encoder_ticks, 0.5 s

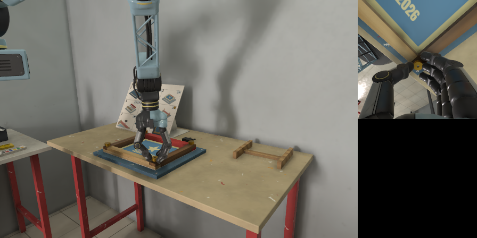R joints 53 70 43 124 79 -41 -88, 534 -119 68, 2 -1 -100, 91 -41 2, 19, tips 0 -20 175, 30 16 176, 0 22 178, -30 17 176. Torso joints 778. Camera 168 -948 433, 48 84 -25, 86 -50 -2
2652,2842,2535,3460,2948,1587,1050,19,0,-20,175,30,16,176,0,22,178,-30,17,176,778

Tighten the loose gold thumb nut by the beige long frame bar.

2683,2881,2582,3452,2950,1519,1594,4,0,-12,172,30,14,176,0,12,175,-30,14,176,778
